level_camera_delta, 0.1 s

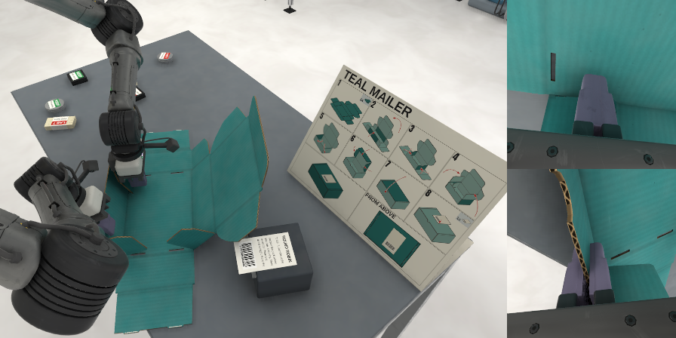R -320 700 481, 41 91 5, 90 -41 11, 3. L -288 721 632, 0 100 1, 13 1 -99, 0. Base. Camera 751, 0 73 68, 100 0 0

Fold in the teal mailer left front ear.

R500500500500500500497 L496500497500500500500 B500500500
